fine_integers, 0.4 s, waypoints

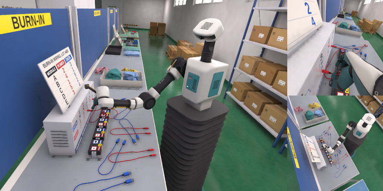R 560 -392 994, 35 -27 -90, -62 -79 0, 13, tips 17 27 107, 17 67 108, 7 43 74, -10 40 66, -22 39 59. Base. Camera 877 637 1619, -52 -73 -44, -84 54 8
56017,-39239,99415,27630,-9513,6395,1309,1746,2716,10670,1718,6706,10797,660,4344,7426,-996,3985,6648,-2152,3916,5948,0,0,0

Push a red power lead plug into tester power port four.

53169,-40347,103080,30827,-5947,5904,1057,1746,2816,10670,1720,6587,10797,560,4344,7426,-996,3985,6549,-2049,3916,5949,15,-2,1
